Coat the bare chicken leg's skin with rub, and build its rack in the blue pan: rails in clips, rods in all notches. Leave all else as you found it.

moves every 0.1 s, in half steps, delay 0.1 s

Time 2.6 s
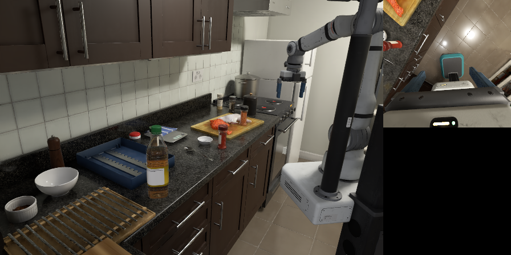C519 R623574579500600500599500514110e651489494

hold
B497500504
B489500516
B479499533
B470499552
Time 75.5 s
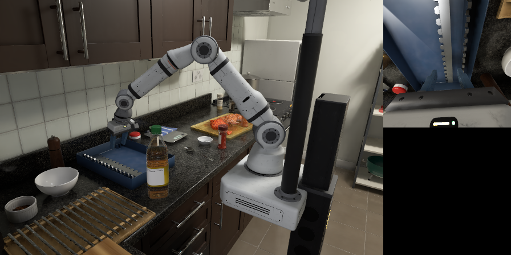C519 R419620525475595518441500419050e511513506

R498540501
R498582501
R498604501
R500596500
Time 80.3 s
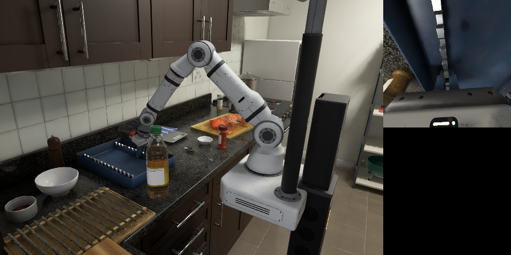C519 R437645551475595518441500419008e509518521

hold
R500468500
R502444499
R509452510500500500500
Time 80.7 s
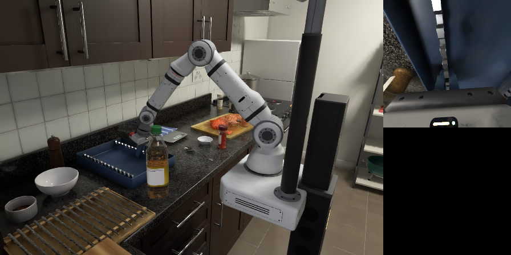C519 R437642551475595518441500419008e510517521

R517480522
R511496520
hold
hold
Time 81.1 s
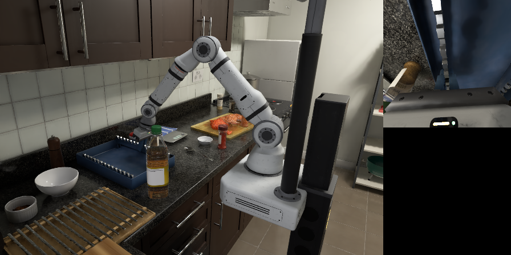C519 R439637554475595518441500419008e514514521

R501498497
hold
hold
hold
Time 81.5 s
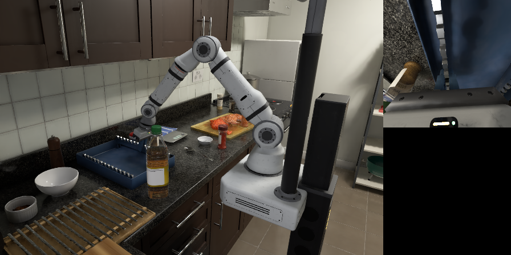C519 R440638554475595518441500419008e514514521

hold
hold
hold
R501504502
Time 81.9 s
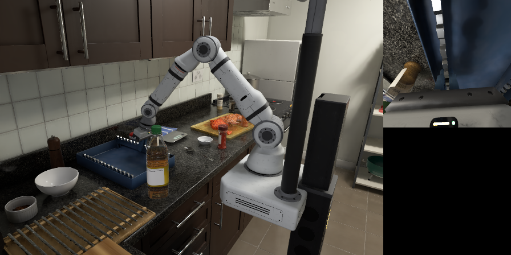C519 R440638554475595518441500419008e514514521

R501512502
R500522500
R502528499
R502528499
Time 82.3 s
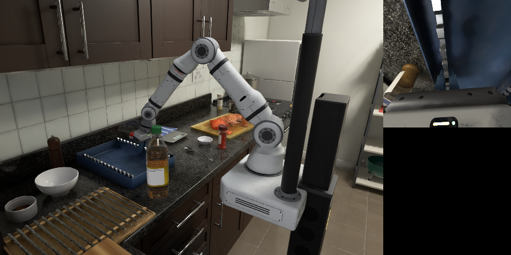C519 R439641554475595518441500419008e513515522

R502524499
R500512500
hold
hold
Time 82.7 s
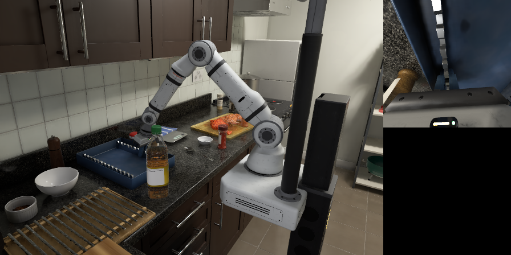C519 R440645554475595518441500419008e510518523

R502500499
hold
hold
hold
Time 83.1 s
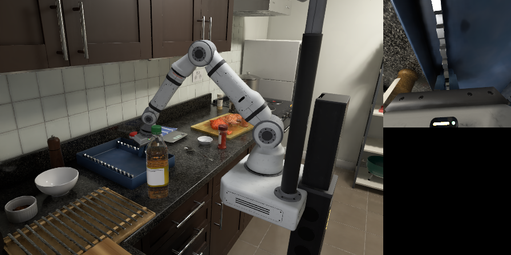C519 R440645554475595518441500419008e510518523

hold
hold
hold
hold
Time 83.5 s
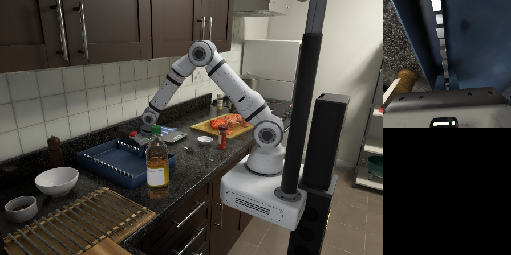C519 R440645554475595518441500419008e510518523

hold
hold
hold
hold
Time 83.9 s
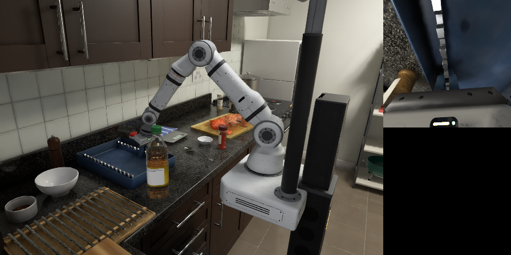C519 R440645554475595518441500419008e510518523

hold
hold
hold
hold
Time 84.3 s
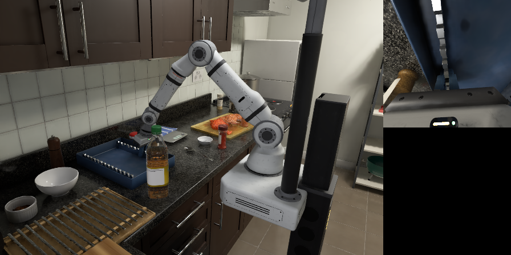C519 R440645554475595518441500419008e510518523

hold
hold
hold
hold
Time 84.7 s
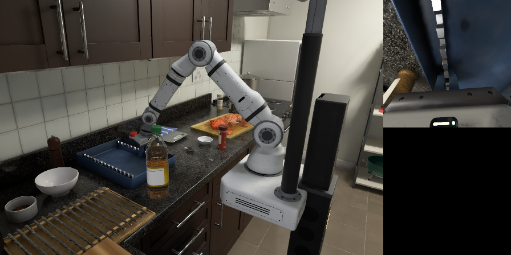C519 R440645554475595518441500419008e510518523

hold
hold
hold
hold
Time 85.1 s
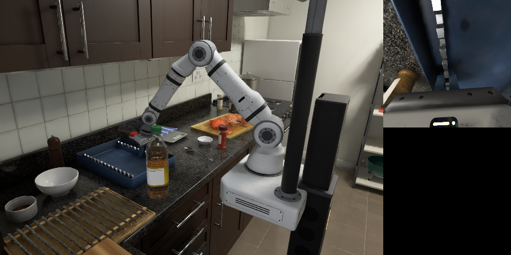C519 R440645554475595518441500419008e510518523

hold
hold
hold
hold
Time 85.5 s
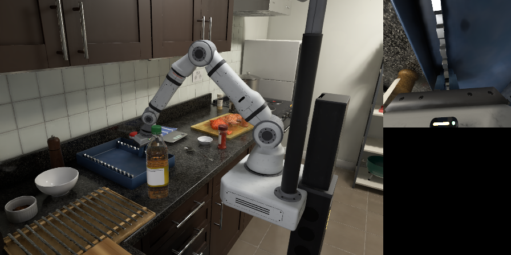C519 R440645554475595518441500419008e510518523

hold
hold
hold
hold
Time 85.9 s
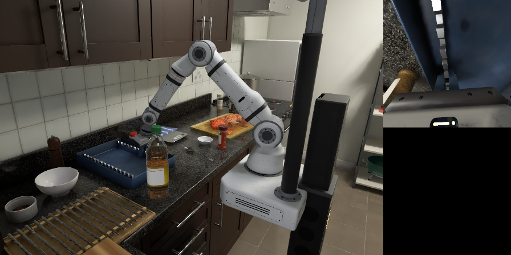C519 R440645554475595518441500419008e510518523

hold
hold
hold
hold
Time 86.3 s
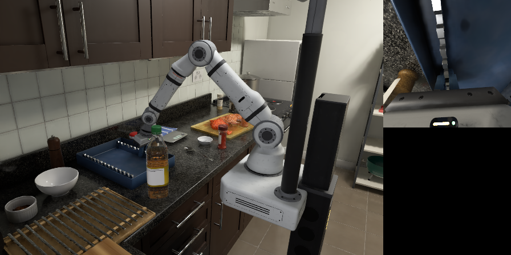C519 R440645554475595518441500419008e510518523

hold
hold
hold
hold
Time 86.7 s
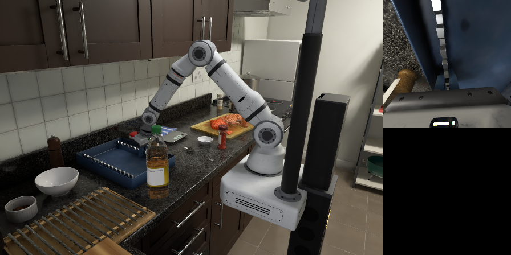C519 R440645554475595518441500419008e510518523

hold
hold
hold
hold
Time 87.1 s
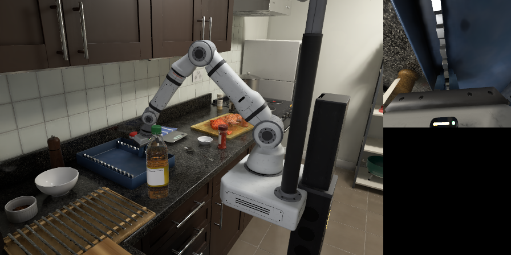C519 R440645554475595518441500419008e510518523

hold
hold
hold
hold
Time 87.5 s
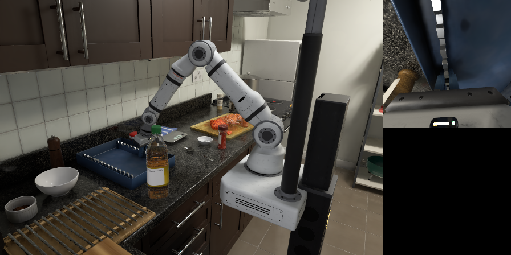C519 R440645554475595518441500419008e510518523

hold
R500500500500500500510
R500500500500500500507
hold
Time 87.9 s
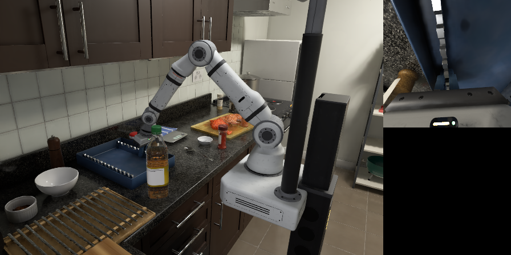C519 R440645554475595518441500419008e510518523

hold
hold
R500470500
R500430500
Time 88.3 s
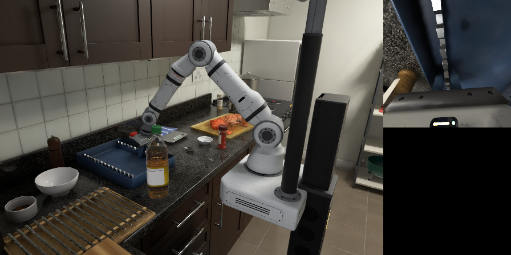C519 R440645554475595518441500419015e510518523

R499414484496514501500
R498424461488534502500
R494450441484550501500
R492476431482560502500
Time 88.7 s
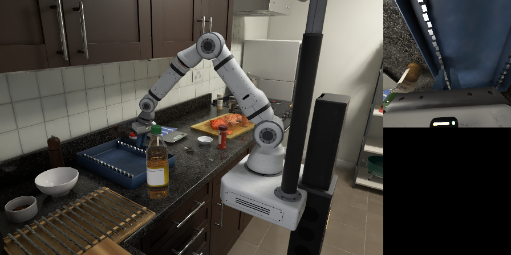C519 R439629549477596517429495430015e518510518

R493494425480566502500
R493500425480566502500
R493502425481566500500
R493500425483568499500
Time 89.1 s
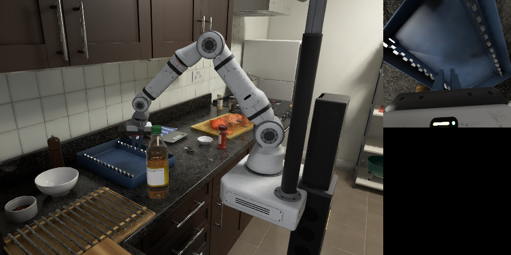C519 R438627533483598513405487472015e517509512

R491498425485568500500
R491494427487568500500
R491490427487568500500
R489488428489568499500
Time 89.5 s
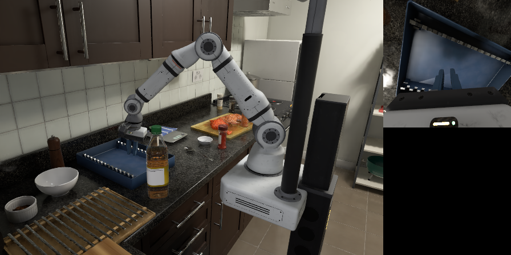C519 R435626515490599510405487529015e514511504

R489486428489568499500
R489484428491568499500
R491486425491568499500
R492488423493568498500
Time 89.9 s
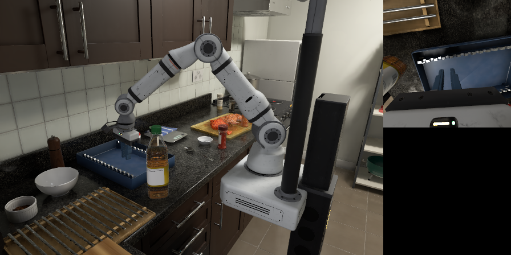C519 R433623501494600508427491567015e513511499

R496490422494568500500
R498492421494570500500
R501496420493570498500
R503500419495568497500
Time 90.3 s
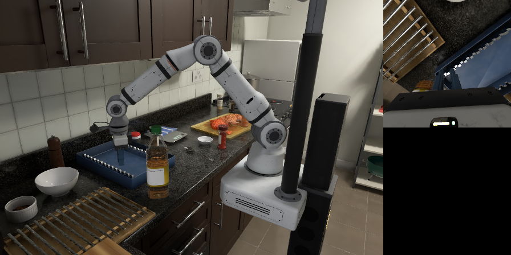C519 R432622485498600505469494595015e512513492

R513508422496568499500
R520512424496568501500
R529518428496570501500
R535524432494568502500
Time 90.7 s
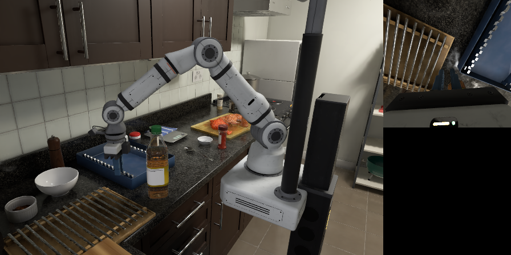C519 R435624468501600503519497598015e511514485

R537524444496560501500
R532520456496548501500
R521514472498530501500
R510508491498512501500
